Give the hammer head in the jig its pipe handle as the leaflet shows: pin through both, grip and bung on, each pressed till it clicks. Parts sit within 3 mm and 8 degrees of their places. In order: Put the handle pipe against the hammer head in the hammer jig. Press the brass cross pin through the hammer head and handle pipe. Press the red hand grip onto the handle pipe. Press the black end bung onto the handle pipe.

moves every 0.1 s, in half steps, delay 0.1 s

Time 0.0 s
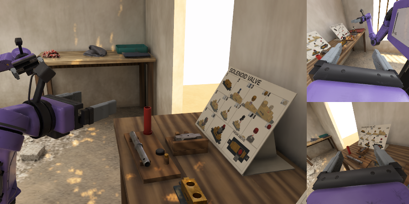C518 R471549399553507584584503447094e404610391 L385556512553507415418532452094e273570557

hold
B504500496
B514500485
B527499469
R509504501 B540498454
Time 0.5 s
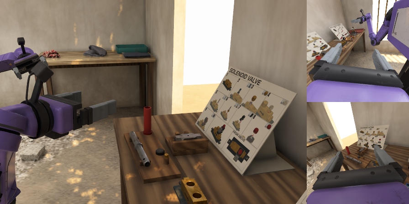C518 R472548396556507583583502444094e405610390 L389556511551507414417532454094e277570559

R510506499 B551497444
L508502499 B558497438
B561496433
B562496432
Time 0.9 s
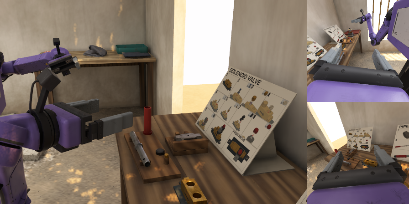C518 R482549383567507574574503433094e416610386 L418556509537507407411532466094e316570573

B559497436
B552497444
B542498453
B530499467
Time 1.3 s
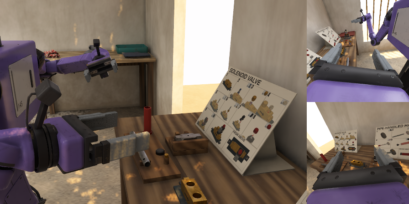C518 R493550361581507558558503419094e427610379 L457557498517507402406531486094e365570582

R492496501 B516499483
hold
R495496504
L494498502
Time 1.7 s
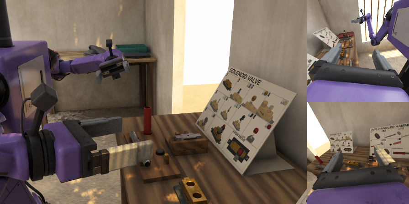C518 R495549356584507554554503416094e431610377 L464557495512507401406531490094e382570583

R503500501
hold
hold
hold
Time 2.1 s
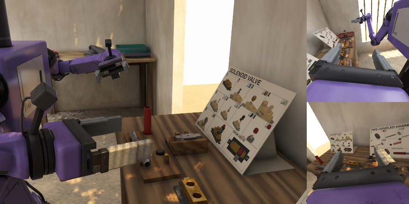C518 R495549356584507554554503416094e431610377 L464557495513507401406531490094e382570582

hold
hold
hold
B500500500
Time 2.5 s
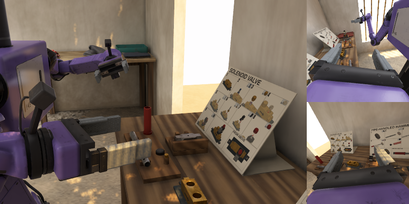C518 R494549356584507554554503416094e431610377 L464556495513507401406532490094e382570582

R500508500e500508500 L500508500e500508500
R500522500e500524500 L500522500e500524500
R500542500e498540501 L500542500e500540500
R500558500e496552506 L500558500e497552499
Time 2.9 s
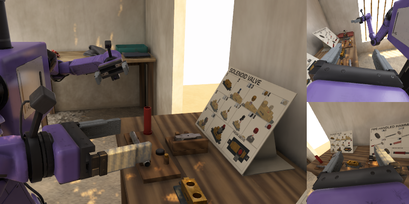C518 R494550356584507554554503416094e430611377 L464558495513507401406532490094e382571582

R500564500e494556506 L500564500e497554499
R500560500e497556505 L500560500e497554499
R500556500e499554503 L500556500e500554500
R500552500e502552499 L500552500e500552500
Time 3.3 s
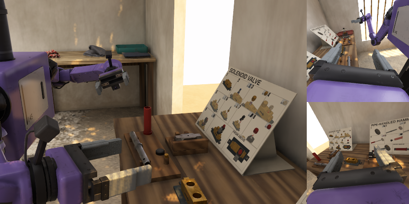C518 R494562356584507554554503416094e430620378 L464569495513507401406532490094e381580582

R500552500e500554500 L500552500e500552500
R500552500e499554498 L500552500e500552500
R500548500e503552497 L500548500e500554500
R500538500e508546491 L500538500e503550501
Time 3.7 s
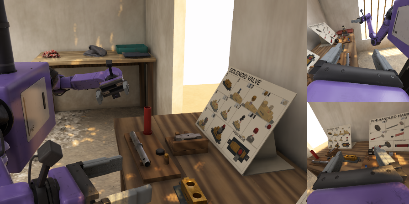C518 R494570356584507554554503416094e430629378 L464578495513507401406532490094e381589582

hold
hold
hold
hold
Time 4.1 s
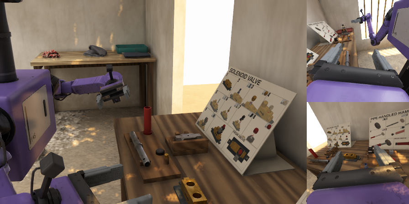C518 R495574356584507554554503416094e431635377 L464581495513507401406532490094e382595582

L503504497506496500500
L510506493513494502496
L515508489520490504500
L520510485527486504496
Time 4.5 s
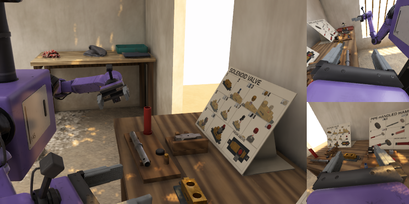C518 R495574357584507554554503416094e431635377 L464582495514510401406532490090e382594583

L524512484533482504500
L529512480540480506497
L531514480542478506500
L531514480544478507496
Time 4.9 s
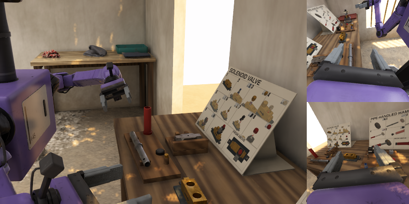C518 R494574357584507554554503416094e431635377 L469584491523531408406531487083e386587585

L532514481542476506500
L530512482544476505497
L530512482544476505500
L531510484544478507496
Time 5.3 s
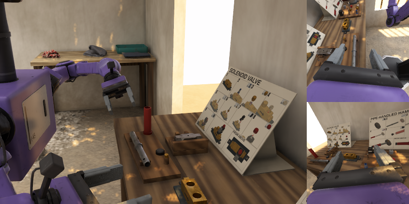C518 R495574357584507554554503416094e431635377 L474586488533553422407532482076e394573588

L531510484542478507500
L531512484542478507497
L531510484544476505500
L529510485544476505496
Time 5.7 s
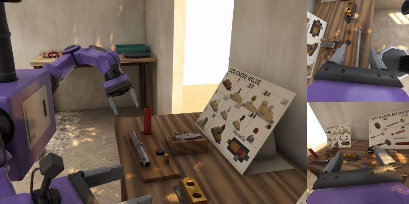C518 R495574357584507554554503416094e431635377 L478588486538570440408533479069e406555585

L529508485544476505500
L527508485544478507496
L527510487544478507500
L525514488542478506500
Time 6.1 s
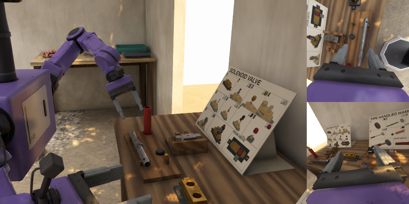C518 R495574356584507554554503416094e431635377 L484590483542585468410536476061e417534574

L520536489533482504500
L514554491524488503500
L508550498
L504528501506498500500
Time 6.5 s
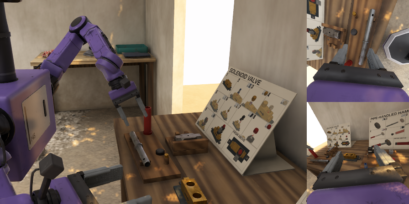C518 R494574356584507554554503416094e431635377 L487596481542590489411538474061e425522559

L501510502
hold
hold
hold
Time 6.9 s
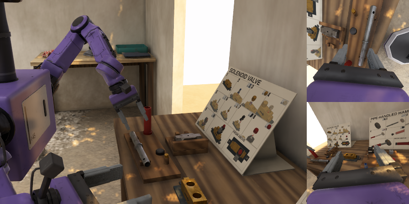C518 R494574356584507554554503416094e431635377 L487598481542590491412539474061e427521557

L500528500500500500487
L498558501500498500476
L497586499
L497596499
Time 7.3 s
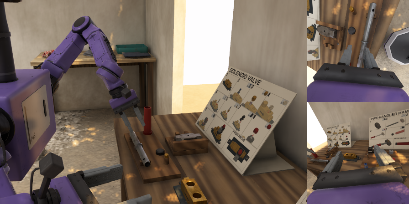C518 R494574356584507554554503416094e431635377 L487604481542590491412539474037e429522556

L497586499
L498568501
L498540501498500501500
L498520501
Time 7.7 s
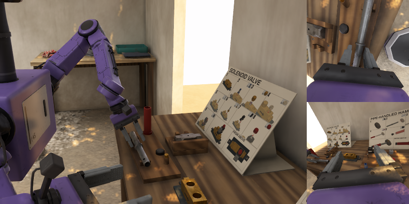C518 R495574356584507554554503416094e431635377 L487618481542590491412539473037e436525553

L500506500
L500502500500500500463
hold
hold
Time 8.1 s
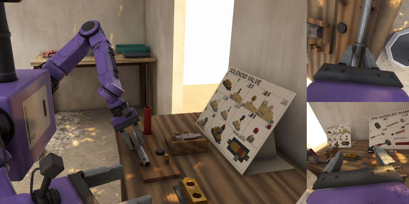C518 R494574356584507554554503416094e431635377 L487619481542590491412538473022e437526553

hold
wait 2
L500472500
L500442500
L502406499
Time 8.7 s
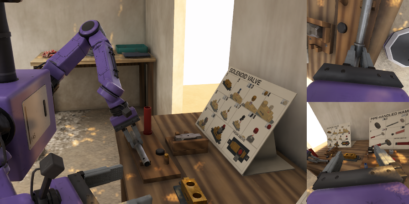C518 R495574356584507554554503416094e431635377 L487619481542590491411538473021e437526553

L501384504500500500500
L511376515499500503500
L522382531497502505500
L543410556497502509500
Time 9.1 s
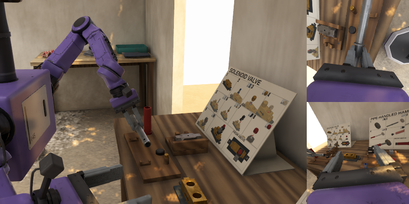C518 R494574356584507554554503416094e431635377 L488599482541591491411537473021e429522556

L558440578495504512500
L570468595495504516500
L575486602495504516500
L578496605495504516500
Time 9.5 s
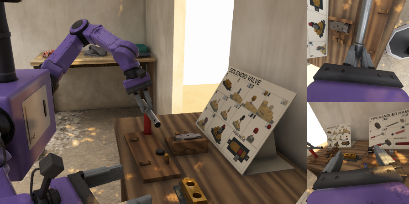C518 R495574356584507554554503416094e431635377 L498590495533594488408529475021e424525563

L575498604495502516500
L575498604495502516500
L575498602497504516500
L571500599497504516500
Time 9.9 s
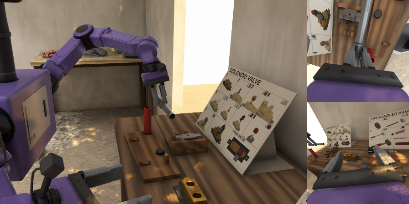C518 R495574357584507554554503416094e431635377 L511589512523596484405519476021e427531566

L567500590496504514500
L555498573497502511500
L540498554498502507500
L523496533
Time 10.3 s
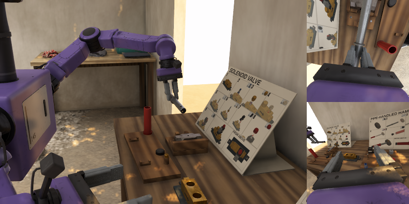C518 R495574357584507554554503416094e431635377 L522590526514597482403510478021e433533563

hold
L502496506500500500500
L500498500
hold
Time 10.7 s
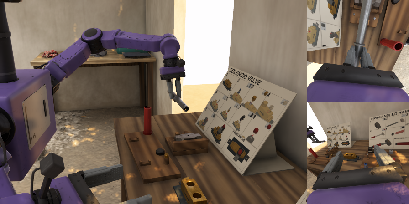C518 R495574357584507554554503416094e431635377 L524589529513597482403509478021e435534562

hold
L500522500496500508500
L497550499495500516500
L499584498492500528500
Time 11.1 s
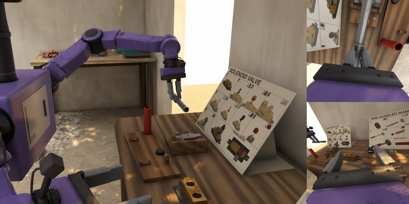C518 R494574356584507554554503416094e431635377 L524591529511598481403507478021e436534562

L499604496490500535500
L499610496490500535500
L498602494491500532500
L499580492494500521500
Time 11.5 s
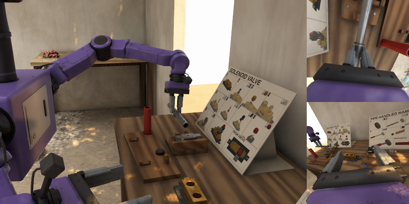C518 R495574357584507554554503416094e431635377 L524608529492597477403487478021e445541558

L501556485495500512500
L504530480
L505512475
L505502482
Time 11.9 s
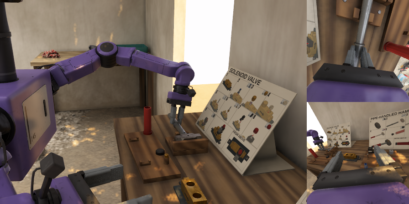C518 R495574357584507554554503416094e431635377 L524618526485596475404479479021e451548554

hold
hold
hold
hold
L503498482
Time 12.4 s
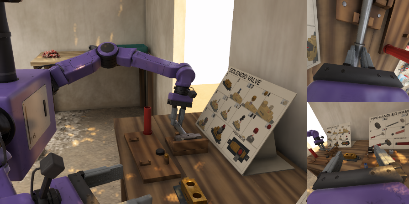C518 R495574357584507554554503416094e431635377 L524618525485596475404479479021e452548553

L506498467
L510498453
L510498453
L507498464
